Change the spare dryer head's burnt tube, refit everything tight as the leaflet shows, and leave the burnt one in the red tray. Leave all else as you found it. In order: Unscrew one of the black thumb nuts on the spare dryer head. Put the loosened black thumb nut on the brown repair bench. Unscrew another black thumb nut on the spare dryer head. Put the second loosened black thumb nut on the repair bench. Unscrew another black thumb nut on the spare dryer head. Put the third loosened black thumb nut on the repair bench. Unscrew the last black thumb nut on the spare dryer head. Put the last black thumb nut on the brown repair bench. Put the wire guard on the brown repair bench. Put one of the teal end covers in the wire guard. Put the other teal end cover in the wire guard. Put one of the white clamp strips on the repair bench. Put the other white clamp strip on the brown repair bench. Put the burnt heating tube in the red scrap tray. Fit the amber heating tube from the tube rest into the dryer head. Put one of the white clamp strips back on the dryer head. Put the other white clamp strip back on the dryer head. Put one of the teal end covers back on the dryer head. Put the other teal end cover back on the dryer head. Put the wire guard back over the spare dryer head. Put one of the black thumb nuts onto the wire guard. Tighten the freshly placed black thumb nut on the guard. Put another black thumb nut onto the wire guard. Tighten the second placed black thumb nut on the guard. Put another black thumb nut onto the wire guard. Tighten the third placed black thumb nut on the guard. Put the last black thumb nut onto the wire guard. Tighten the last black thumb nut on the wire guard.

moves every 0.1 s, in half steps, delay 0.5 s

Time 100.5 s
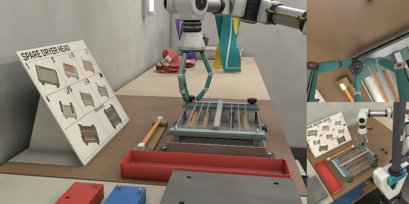C511 R531560569500600500518500402033t500477699i520511699m480511699e593489632

hold
R502498499500496500500t500504500i496499500m504498500
R502498499500494500500
R502498499500486500500m504498500
R503498496500476500500t500504500i497498500m504498500
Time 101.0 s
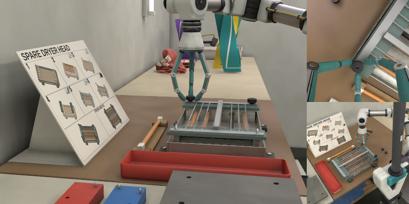C511 R531560569500600500485500401033t500477699i520511699m480511699e593488632

R503498496500452500500i497498500
R503498496500426500500t500499500i501500500m501500499
R503498496500396500500t500504498i495496498m508497497
R501498497500376500500t500509497i489492496m515493495e499514503
R501498497500364500500t500513496i484490494m518490494
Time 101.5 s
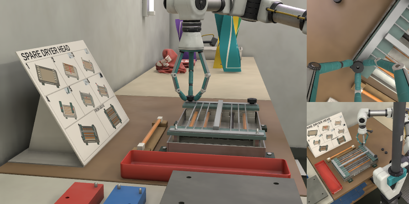C511 R531560569500600500492500400025t500481699i516510699m484509700e593489632

R501496497501360502500t500508498i490494497m511494497
R501498497501358502500i491493497
R501498497501358502500t500508498e499514503
R501498497500356500500m510493496
R501498497500356500500
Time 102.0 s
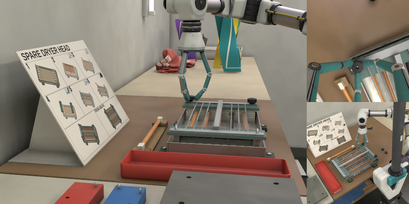C511 R531560569500600499560499420022t500482699i514509699m485508699e593491633

R501498497500356500500e498512501
R501498497500358500500
R501498497500358500500
R501498497500358500500
R500498496500356500500e502508504
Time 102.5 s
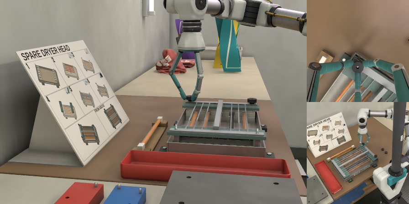C511 R531560569500600500600500509022t500482699i514510699m485508699e592494633

R500498496500356500500t500509497i489491495m512491495
R502496495498356501500t500510497i488490495m514490495
R503498496498356501500t500511496i486488494m516489493
R503498496498358501500
R503496496500358500500
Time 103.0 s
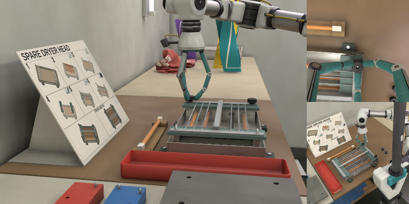C511 R531560569501600500544500590022t500482699i514510699m485508699e591496633

R502496495500358500500e501506502
R502496495500356500500
R503496496500356500500
R504496495500356500500
R503496496500356500500
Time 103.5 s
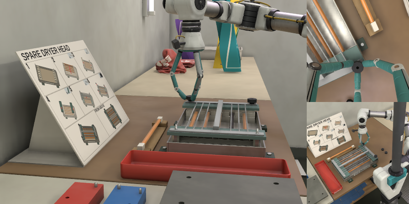C511 R531560569500600500446500584021t500483698i514509699m485508699e591498633

R503498496500364500500e501506502
R504498498500402500500i488488495m516490494
Rt500510498i491489496m513492495
Rt500508498i493491496m511493496
Rt500509498i491490496m512492496
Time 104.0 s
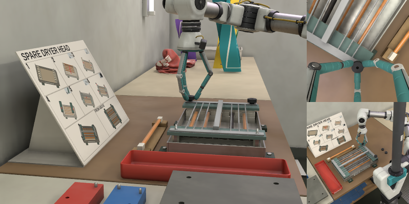C511 R530560569500600500400500497021t500482698i513509699m485508699e591499633

Rt500511497i489489495m514491495
Rt500512496i487488494m516489494
R504498498500504500500t500506498i493494497m508495497
R504498498500510500500t500499500i501500500m500499500
R504498498500532500500m499500500
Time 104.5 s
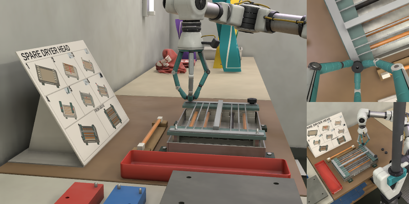C511 R530560569500600500411500455022t500482699i514509699m485508699e591499633

R503498496500564500500t500498500i502501500m499500500
R503498496502598499500t500498500i502501500m498500500
R501498497502622499500t500497500m498500500
R501498497500634500500t500499500
R501498497500640500500t500499500i502501500m498501500e503492501
R502498499500642500500m498501500
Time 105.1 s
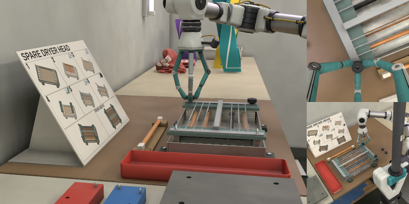C511 R531560569500600500407500464025t500481699i516510699m484510699e591499633

R502496499500642500500t500499501i502501501
R501496497500642500500t500499501m499501500
R501496497500642500500i501500501
R501498497500644500500t500499500i501500500e506490504
R503498496501644502500
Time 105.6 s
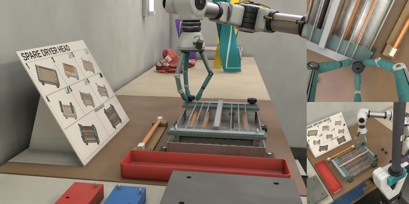C511 R531560569501600500413500550030t500478699i518511699m481510699e591498633

R504498498503644501500
R503498496502642499500
R501498497500642500500
R501498497500642500500e506490504
R502496499500644500500
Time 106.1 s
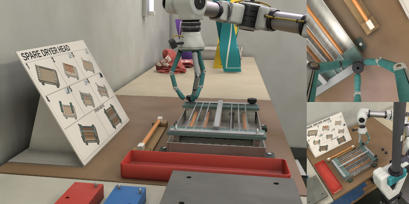C511 R531560569501600499498501600034t500477700i520512700m480511700e592496633

R501496497500644500500
R501498497500642500500
R501498497500642500500
R503498496500642500500e505488502
R503498496502644499500
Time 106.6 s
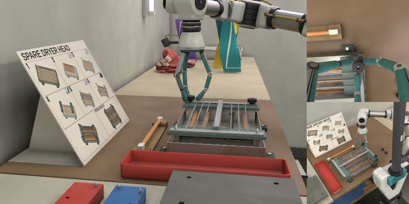C511 R531560569500600500589500545034t500476699i520512700m480511700e592494633

R501498497502644499500
R501496497500644500500
R502498499500642500500
R502498499500642500500e504486500
R501498497500618500500
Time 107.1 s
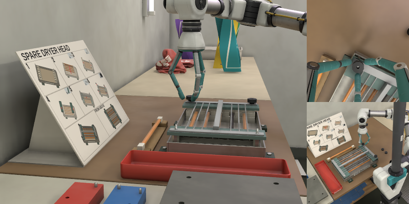C511 R531560569500600499590500455034t500476699i520512700m480511700e593492633

R501496497500574500500
R503496496500534500500
hold
hold
R501498497
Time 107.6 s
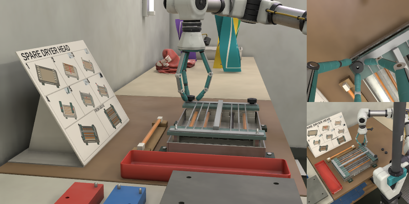C511 R531560569500600500509500400034t500476699i520512700m480511700e593489632

Rt500503500i497498500m503499500
R501498497500498500500t500505500i495497500m505498500
R501498497500496500500t500505500
R501498497500488500500t500505500i495497500m504497500
R501498497500476500500t500503499i496498499m503498499
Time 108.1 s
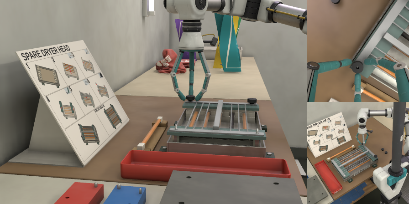C511 R531560569500600500486500401034t500476699i520512700m480511700e593488632

R501498497500452500500t500507498i491495497m508495497
R501498497500426500500t500509497i489493496m511494496
R501498497500396500500t500509497i489492495m511494496
R501496497501376502500m511495496
R501496497501364502500e503512505
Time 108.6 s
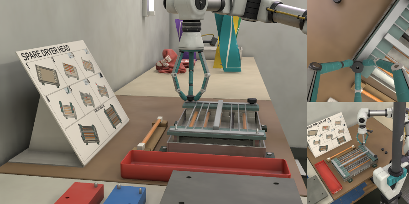C511 R531560569500600500492500400024t500481700i516509700m484509700e593489632

R501496497501360502500t500510497i488492495m513494495
R501496497500358500500t500508497i489493496m511494496
R501496497500356500500t500509497i487492495m512493495
R501496497500356500500t500508497i489493496m510494496
R503496496500356500500t500509497i487492495m512493495e498510501
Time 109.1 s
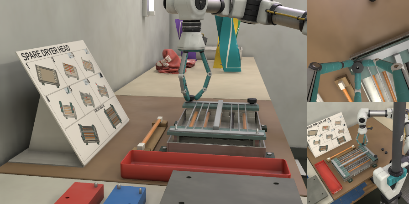C511 R531560569500600500559500420022t500482699i515509699m485509699e593491633

R503496496500358500500t500511497i486491495m514492495
R502496495500358500500t500509497i488492495m513493495
R503496496500358500500t500509498i489493496m512494496
R503496496500356500500t500508498m511494496
R503496496500356500500e502508504
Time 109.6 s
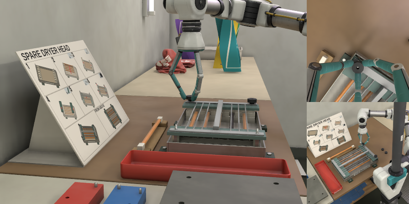C511 R531560569500600500600500509022t500482699i515509699m485509699e592494633

R503496496498356501500
R503496496498356501500t500509497i487492495m512493496
R503496496500358500500t500511497i486491495m514492495
R503496496500358500500t500512496i484490493m516491494
R503496496500358500500e501508502
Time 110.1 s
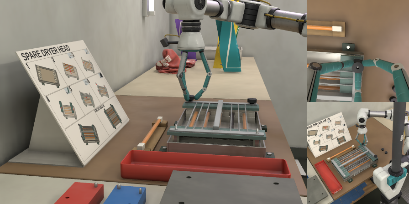C511 R531560569501600500544500590022t500482699i515509699m485509699e591496633

R503496496500356500500t500510497i486490495m515492495
R503496496500356500500t500511497i484489494m516491494
R503496496500356500500t500510497i486491495m515492495
R501496497500356500500t500511497i484489494m517490494
R501496497500358500500e501506502
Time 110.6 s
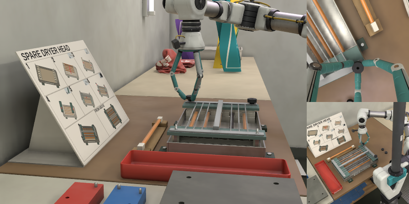C511 R531560569500600500446500584022t500483698i515509699m485509699e591498633

R501496497500364500500t500509497i487491495m514492495
R502496499500402500500t500511496i486491494m516492494
Rt500508498i491493496m512495496
hold
Ri490493496
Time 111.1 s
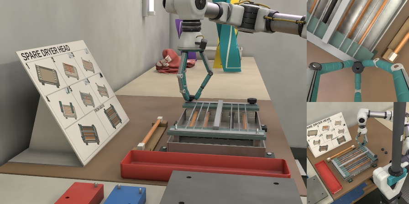C511 R531560569500600500400500496022t500483699i514509699m485508699e591500633

hold
hold
R501498497500506500500t500504499i495497498m506497498
R501498497500518500500t500499500i500499500m500499500
R501498497500548500500i501500500m499500500
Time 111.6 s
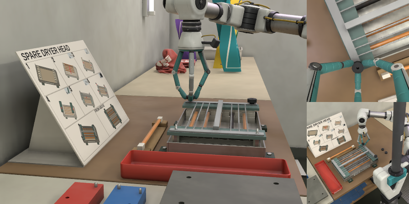C511 R531560569500600500411500455022t500482699i515509699m485509699e591500633

R503496496500580500500t500498500i501501500m498501500
R503498496500610500500t500498500i501502500m498501500
R503498496500628500500t500497500i502502500m498501500e503490501
R502498499500638500500m498501500
R502496499502642499500i502501500m498501500
R502496499500642500500t500499500
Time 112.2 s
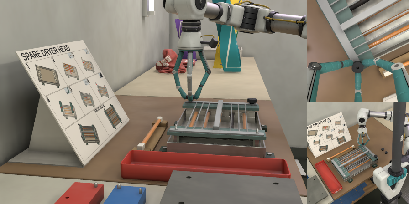C511 R531560569500600500403500477026t500481699i517509699m484510699e591500633

R501496497500642500500i501501500m499500500
R501498497500642500500m499500500
R503498496500642500500e506490504
R503498496502644499500
R503498496502644499500
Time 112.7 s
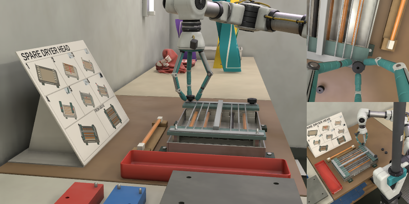C511 R531559569501600500425500567032t500478699i519511699m481512699e591498633

R501498497500644500500
R501498497501642502500
R502498499501642502500e506490504
R501496497500642500500
R501498497500644500500
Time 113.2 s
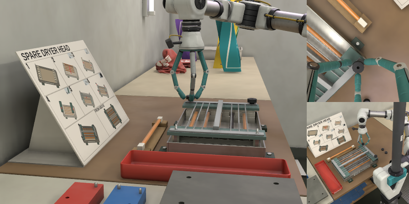C511 R531559569501600500518500598034t500477699i520512699m480512699e591496633

R501498497500644500500
R501498497500642500500e505488502
R503496496500642500500
R504498498500642500500
R503498496500644500500
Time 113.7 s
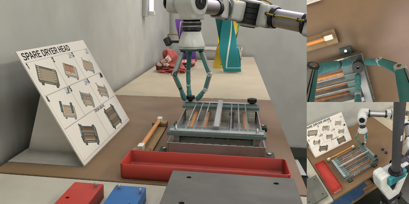C511 R531560569500600499594500535034t500477699i520512699m480512699e592494633

R501498497500644500500
R501498497500644500500e501488497
R501498497499642498500
R501496497500634500500
R501496497500596500500
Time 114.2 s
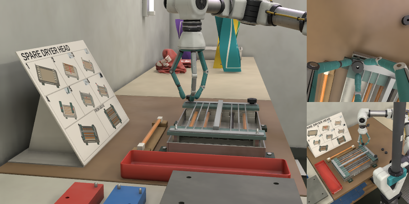C511 R531560569499600500579500438034t500477699i520512699m480512699e593492633

R501498497500554500500
hold
hold
hold
hold
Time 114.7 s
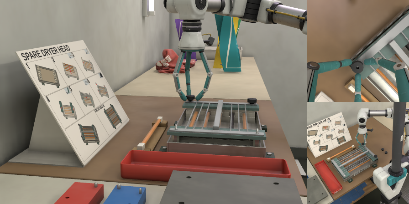C511 R531559569499600500495500400034t500477699i520512699m480512699e593489632

R502496499500498500500t500504500i496497500m504497500
R502496499500494500500
R503498496500486500500t500504500i496497500m504497500
R503498496500476500500t500504500i496498500m504498500
R503498496500452500500t500503499i495498498m505498498
R501498497500426500500t500508497i490495496m510495496e501504502
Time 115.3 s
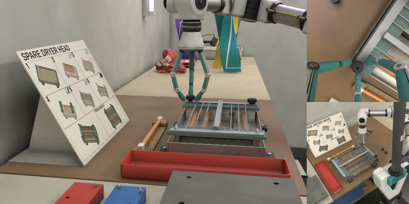C511 R531560569500600500486500401032t500478699i519511699m480511699e593489632

R501498497500396500500t500512496i486491494m516493494
R501496497501376502500
R501496497501364502500i487490495
R503496496501360502500t500507498i490492496m512496496
R503496496500358500500
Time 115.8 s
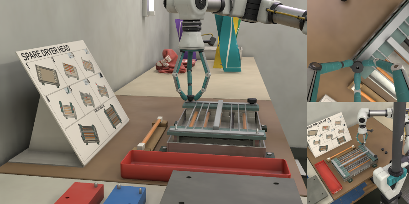C511 R531560569500600499510499401023t500481699i514509699m484508699e593490633

R501496497500358500500e499512503
R501496497500356500500i490493496
R501496497501356502500
R501496497501356502500
R501496497501358502500e502510504
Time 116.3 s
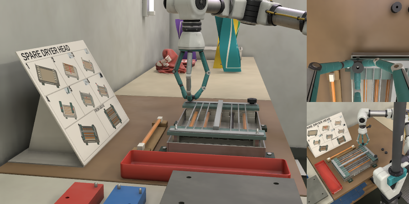C511 R531560569500600499586500450022t500482699i515508699m485508699e592492633

R501496497500358500500t500508498i488492496m512495496
R501496497500358500500i490492496m512496496
R501496497500356500500
R501496497500356500500
R501496497500356500500e502508504
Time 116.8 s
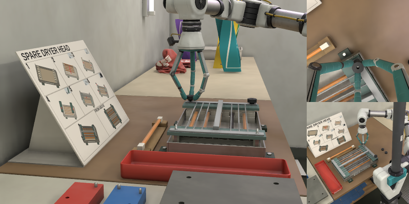C511 R531560569500600500588500548022t500482699i515509699m485508699e592495633

R501496497500358500500
R501496497500358500500i489491496m513495496
R501496497500356500500
R503496496500356500500
R503496496500356500500t500510497i487491495m515494495e501508502
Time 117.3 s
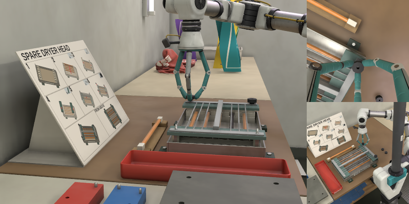C511 R531559569501600500504500600022t500483699i515509699m485509699e591497633

R503496496500358500500t500511496i485490494m516493494
R501498497500358500500t500512496i483490493m516492494
R501496497500358500500t500511496
R501492497500364500500m516491494e501504502
R501492497500402500500
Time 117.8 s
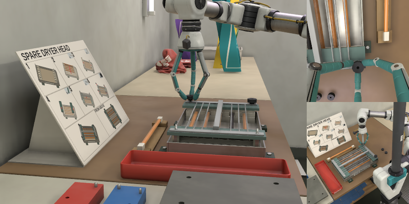C511 R531559569500600500416500555022t500483699i516508699m486509699e591499633

R503494496500446500500
hold
Rt500507499i488493496m511495497
hold
Rt500507498m511495496
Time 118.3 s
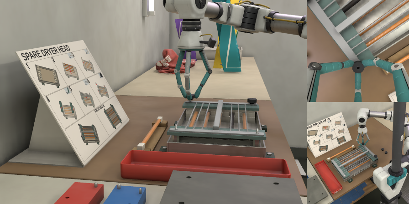C511 R531559569500600500407500463021t500483698i515508699m486509699e591499633

R501490497500506500500i489493496
R504476498500514500500
R519466502500540500500
R547468512500576500500
R572478522500608500500
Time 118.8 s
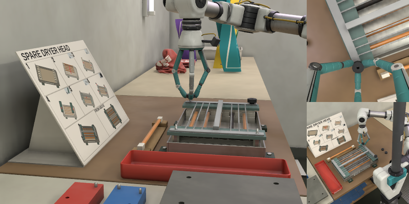C511 R531558569500600500411500455022t500482699i515508699m485509699e591499633

R591492528500628500500t500508498i487493495m511494496e568494549
R596504529502638499500t500509497i485492494m513493495e577496553
R600510528499642498500t500511497i483491494m515492495e579500549
R598516529499642498500i483491493m516492494e583504547
R598520529499642498500
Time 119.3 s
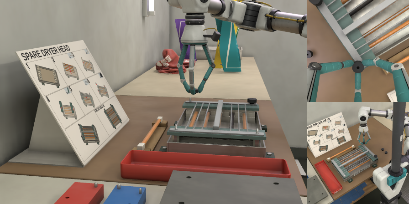C511 R536554571500600500400500490022t500482699i516508699m486509699e595497636

R598526529499644498500
R594534526499644498500
R587546525501644497500
R576560522501644497500e581522530
R560570516502634499500
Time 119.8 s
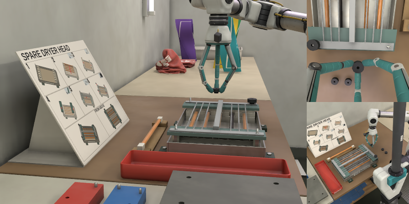C511 R556556578500600500438500578021t500483698i515508699m485508699e611497646

R540574509500616500500
R524560503500586500500
R511536499500550500500
R504514498
Rt500507498i488493496m511495497
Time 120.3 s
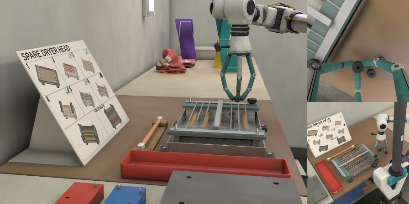C511 R573567583500600500535500594021t500483698i515508699m485508699e627501653

R501498497500502500500
hold
R501500497m511495496
R501508497
R501518497
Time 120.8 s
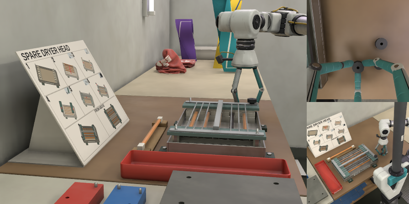C511 R576575584500600500567500574022t500483698i515508699m485508699e630504654

R502520499
R501518497
R503512496
hold
R501500497
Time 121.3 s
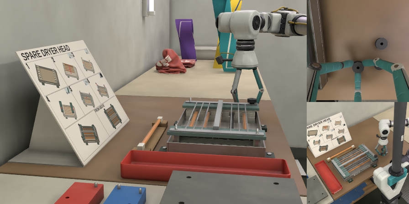C511 R576576584500600500568500574022t500483698i515508699m485508699e630505654

hold
hold
hold
Rt500505499i491495497m508496497
Rt500502499i497498499m503499499
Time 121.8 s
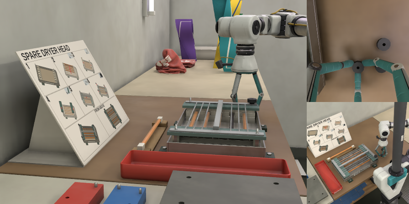C511 R576579584500600499568500574022t500483698i515508699m485508699e630506654

Rt500499500i501500500m499500500
Rt500499500i501501500m499501500
Rt500498500i502501500m499501500
Rt500498500i502501500m498501500
Rt500498500i502501500m498501500
Ri502501500m497502500
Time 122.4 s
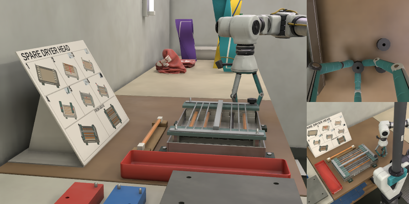C511 R576579584500600499568500574024t500482699i516509699m484509699e630506654

Rt500498500i502501500
hold
R502494499502504499500i501501500
R502476499502520499500t500499501
R501456497500544500500
R501436497500578500500e510476502
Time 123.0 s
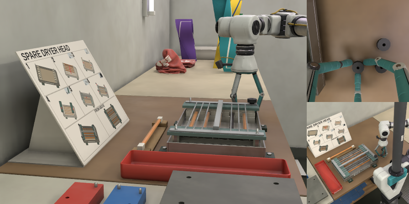C511 R576579584500600499568500574031t500479699i519511699m481511699e630506654

R502424495500608500500e506468499
R503418492500626500500
R501418484500634500500
R502424470500636500500
R502432456502638499500e465460484
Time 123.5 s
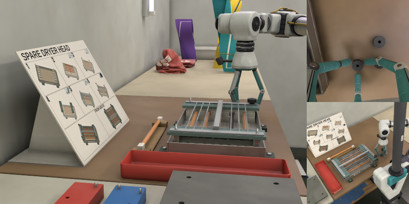C511 R576572584500600500586500551034t500476700i520512699m480512699e630504654

R503446440502638499500e453454479
R504456428502638499500e447452475
R506470420500636500500e443456468
R505478417500634500500e442454467
R505482421500624500500
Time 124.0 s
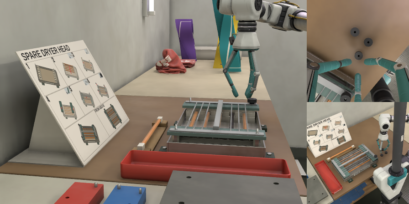C511 R576558580500600500595500468034t500476700i520512699m480512699e627496652

R504484428498606501500
R504488451498570501500
hold
R502496490499514498500
hold
